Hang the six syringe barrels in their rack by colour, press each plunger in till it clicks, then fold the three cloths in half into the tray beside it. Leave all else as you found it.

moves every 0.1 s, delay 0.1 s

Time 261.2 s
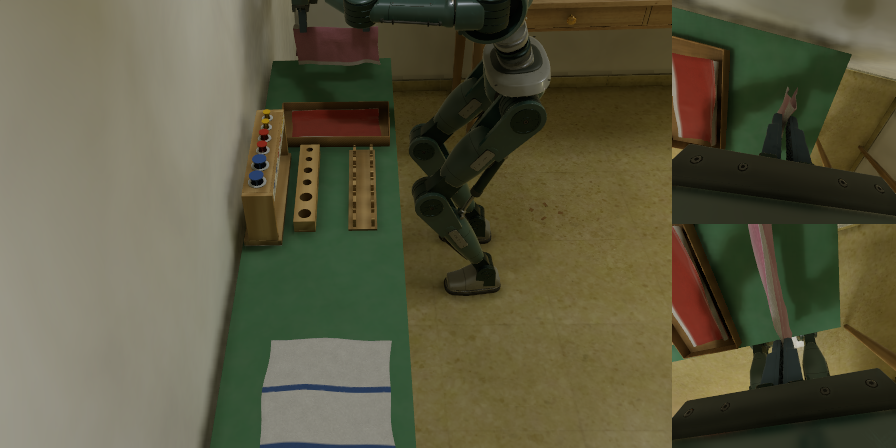C544 R513752716500600500503500600002e519702791 L468752719500600501503499600007e509703656

hold
hold
hold
hold
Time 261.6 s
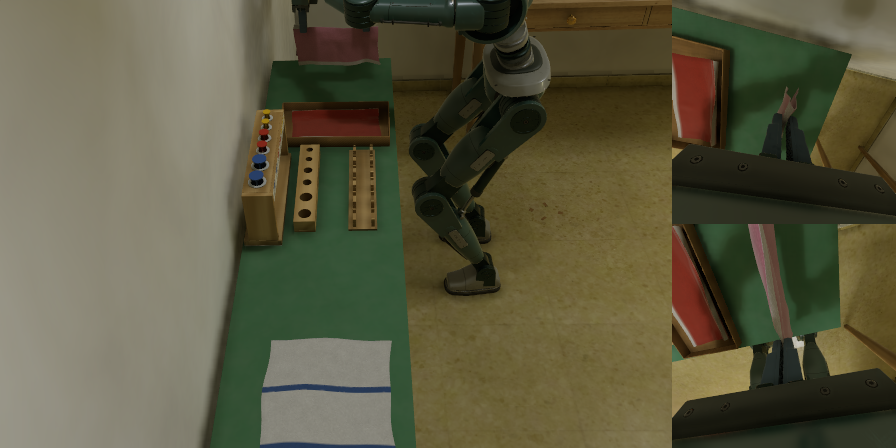C544 R513752716500600500503500600002e519702791 L468752719500600501503499600007e509703656

hold
hold
B500501500
B500504500
B500510500
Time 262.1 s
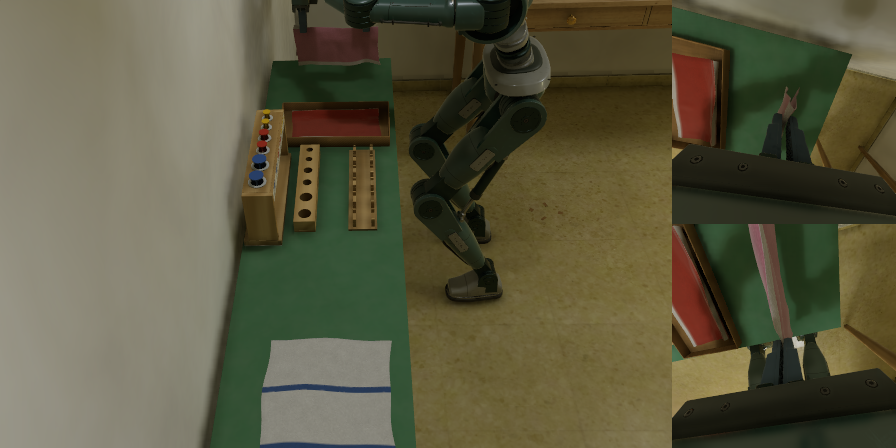C544 R513752716500600500503500600002e519702790 L468752719500600501503499600007e509703655

B499518500
B499525500
B499530500
B499533501
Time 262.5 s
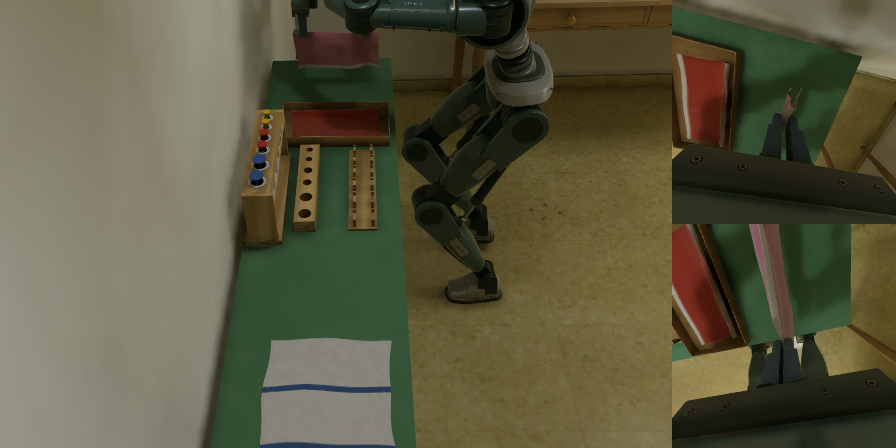C544 R513752708500600500503500600002e519702784 L468752711500600501503499600007e509703649

B499533501
B499532500
B499530500
B499525500
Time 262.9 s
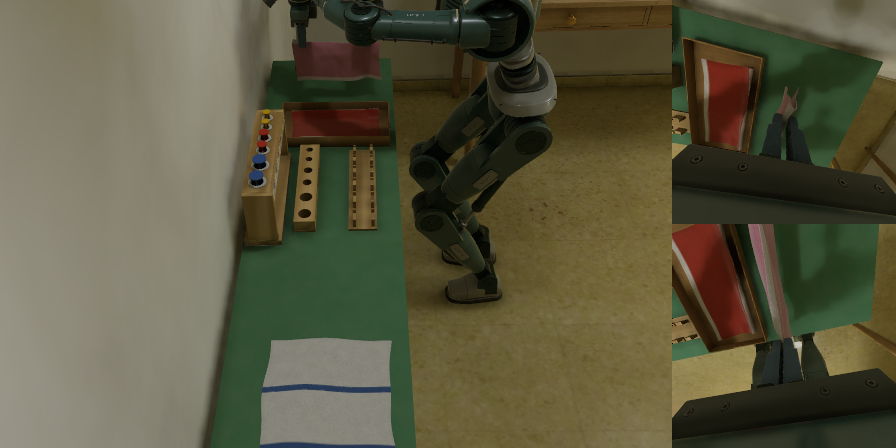C544 R512752692500600500503500600002e519702767 L468752695500600501503499600007e509703632

B500519500
B500512500
hold
hold
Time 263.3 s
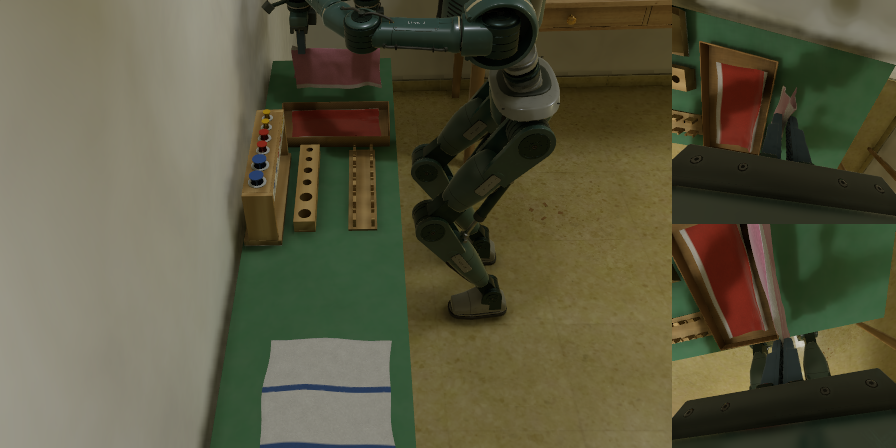C544 R512752686500600501503499600002e519702761 L468752689500600501503499600007e508703626

hold
hold
hold
hold
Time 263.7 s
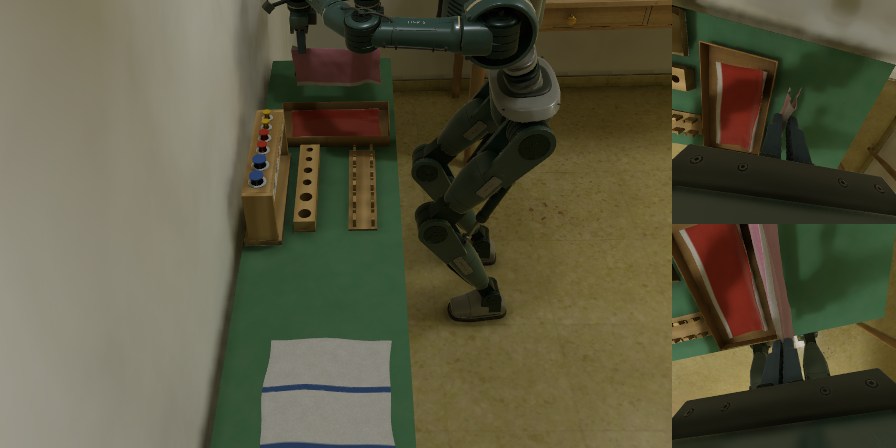C544 R512752687500600500503500600002e519702761 L468752689500600501503499600007e508703626

hold
hold
hold
hold
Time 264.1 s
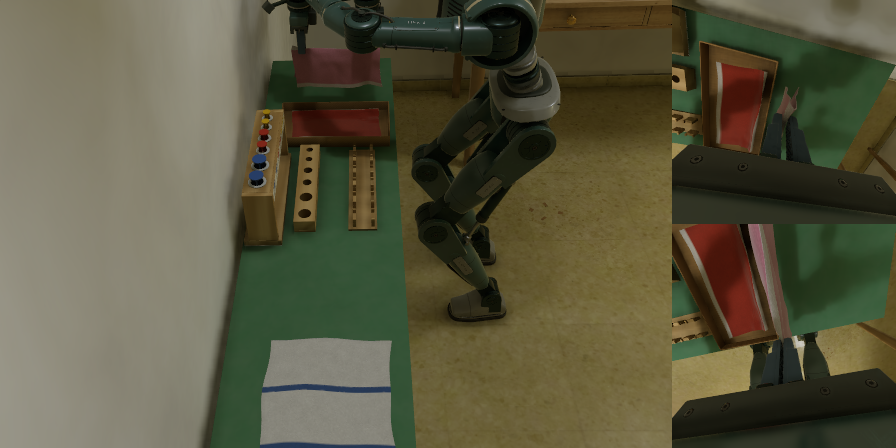C544 R512752687500600500503500600002e519702761 L468752689500600501503499600007e508703626

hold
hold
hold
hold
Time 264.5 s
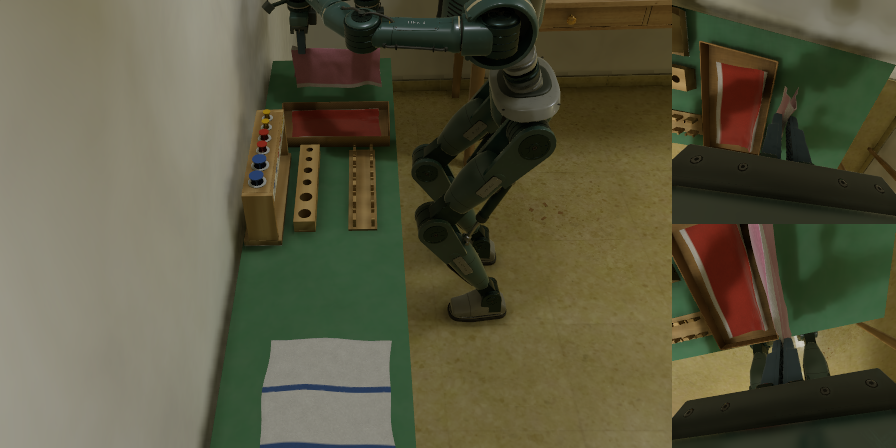C544 R512752687500600500503500600002e519702761 L468752689500600501503499600007e508703626

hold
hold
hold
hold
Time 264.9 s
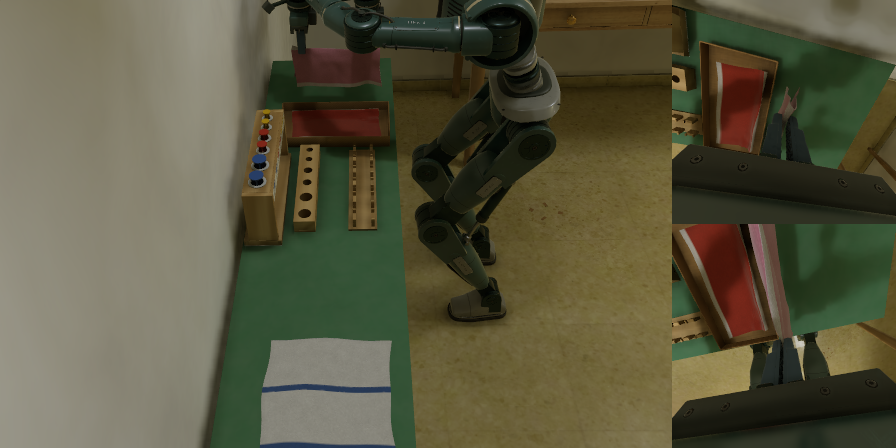C544 R512752687500600500503500600002e519702761 L468752689500600501503499600007e508703626

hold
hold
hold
R500501498 L500501498
R500503496 L500503496
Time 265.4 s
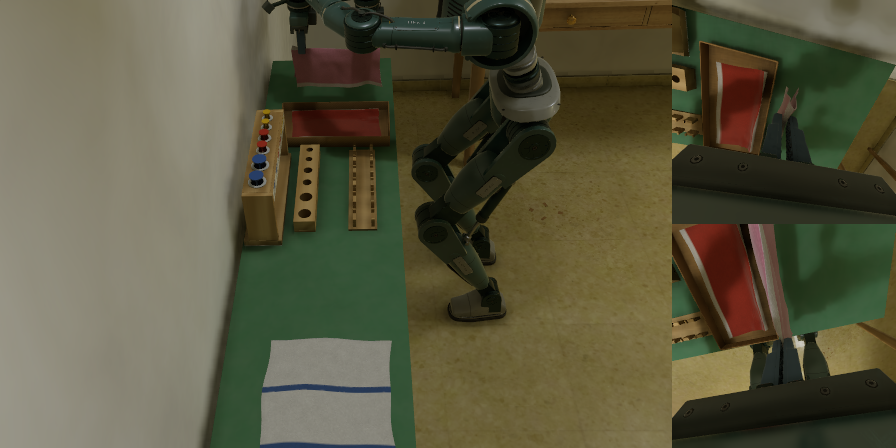C544 R512752687500600500503500600002e519702761 L468752689500600501503499600007e508703626

R500505493 L500506494
R500507491 L500507492
R500509489 L500509489
R500510487 L500510487
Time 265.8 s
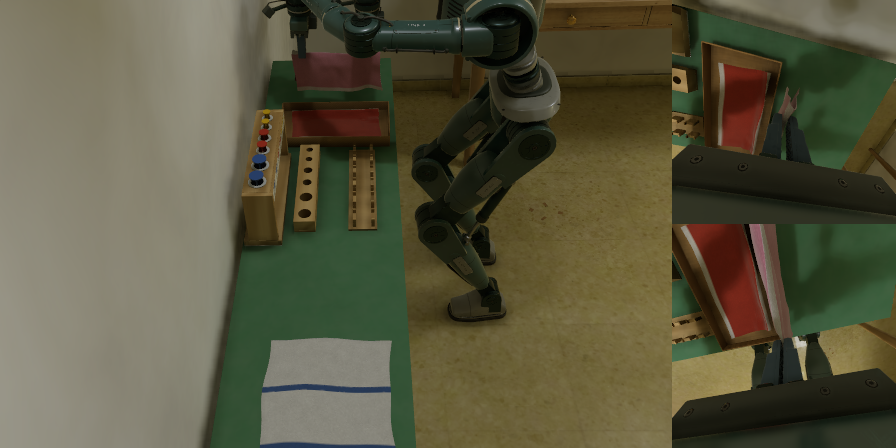C544 R512755683500600500503500600002e517703758 L468755686500600501503499600007e508705622

R500511486 L500511486
R500511486 L500511486
R501511486 L500511486
R500510486 L500511486
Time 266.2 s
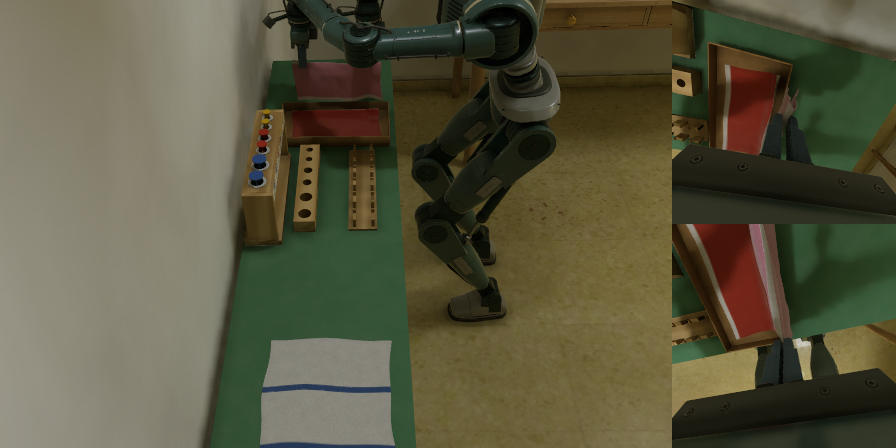C544 R513759677500600501503499600002e515706752 L468760680500600501503499600007e508708616

R499511487 L499511486501500500500
R499511487501500500500 L499510487
R499510486502500500500 L500510487502500499500
R500510486502500500500 L499511487502500499500
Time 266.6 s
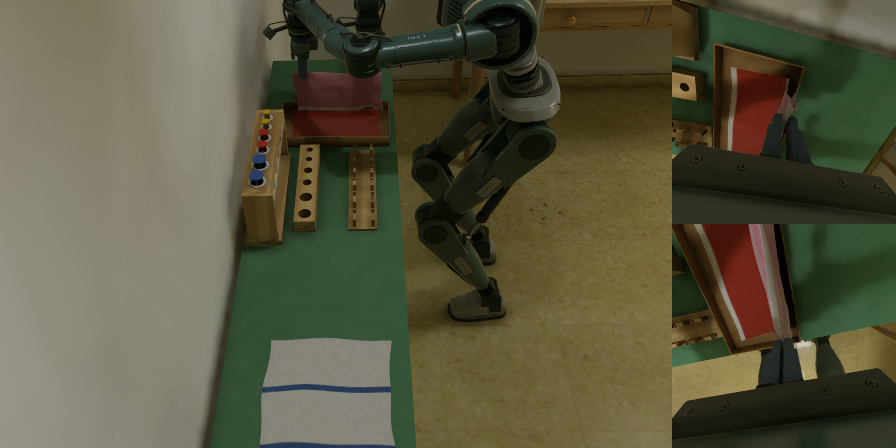C544 R512764671500600502503498600002e514708745 L468764674500600502503498600007e508711610

R500511487502500500500 L499511487503500500500
R499511487502500500500 L499511487
R499510487503500500500 L499511487503500500500
R499511487503500500500 L499511487503500499500
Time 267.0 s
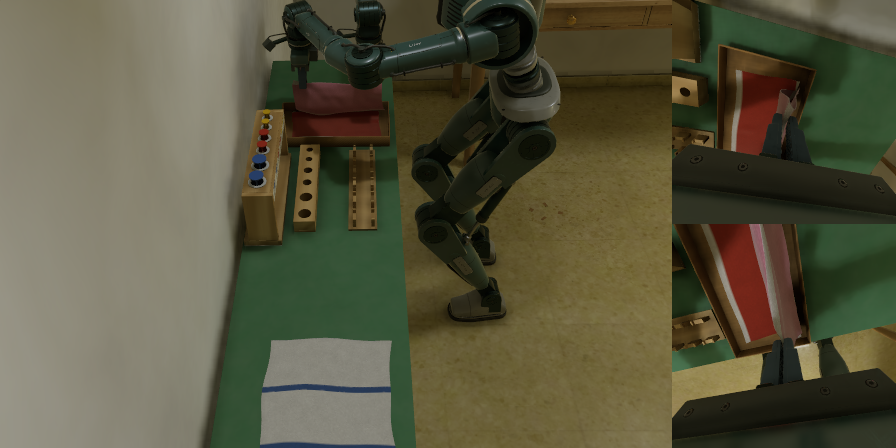C544 R512768666500600506503494600002e513710738 L468769669500600506503494600007e509714603

R499511487503500500500 L500511487503500499500
R499511487502500500500 L499510487503500500500e503503484
R500511487503500500500 L499510487503500500500
R500511488503500500500 L499511488503500500500
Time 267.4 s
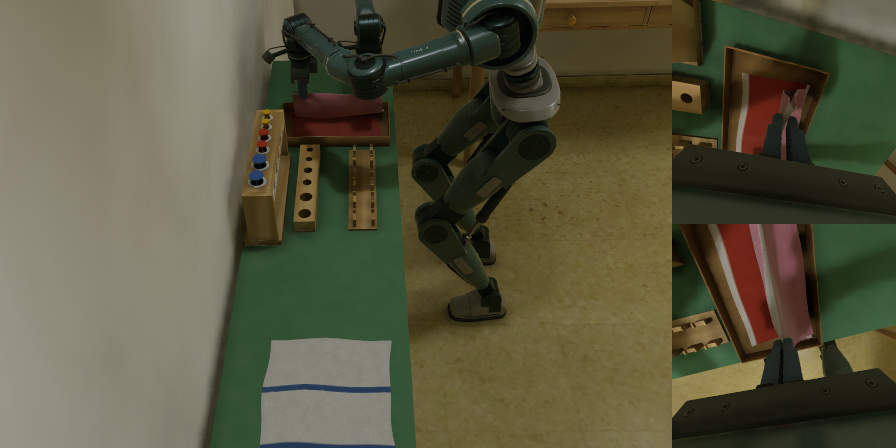C544 R512773660500599510503490599002e512712730 L468773663500599510503490599007e511716596

R499511488503500500500 L500512488503500500500
R499512488503500500500 L499512488503500500500
R499512488503500500500 L499512489503500500500
R499512489502500500500 L499513489503501499500
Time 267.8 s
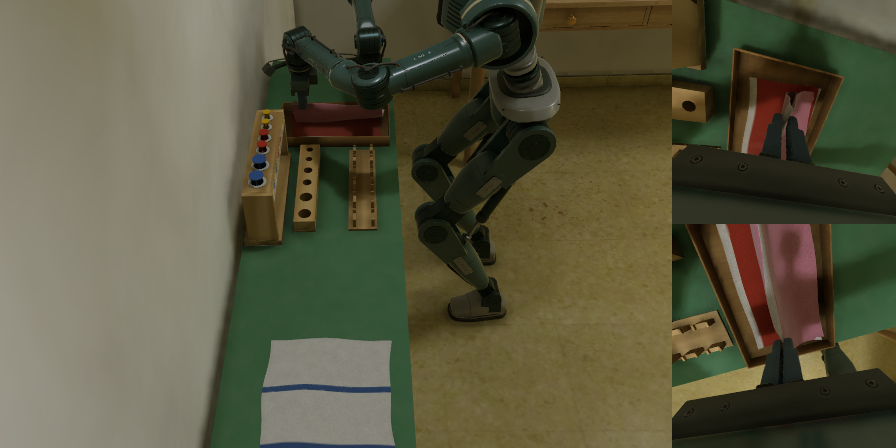C544 R512778655500599515503485599002e513714722 L468778658500599515503485599008e513720591

R500513490502500500500 L499514490
R500514490503500500500 L500514490502500500500
R499514490 L500514491503500500500
R499515491502500500500 L499514491503500500500
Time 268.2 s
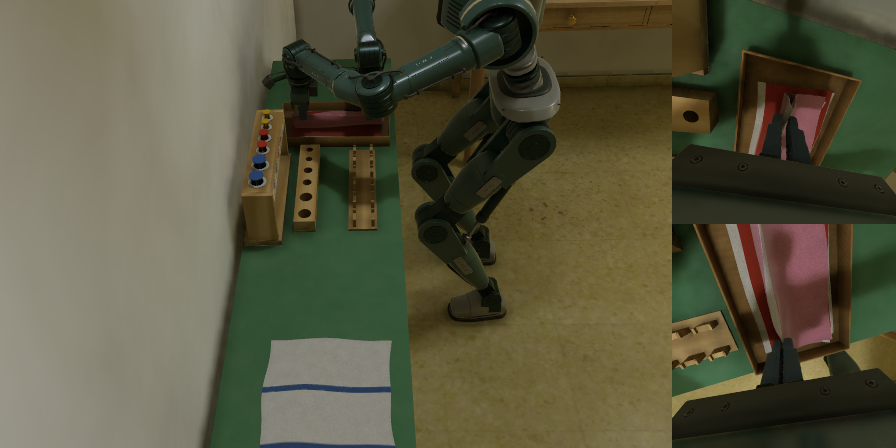C544 R512784651500598518503482598002e514717715 L468784654501598519503481598008e515723587

R500515492502500500500 L499515492
R500514492 L499514492501500500500
R500512493 L500512493
R499510495 L500510495
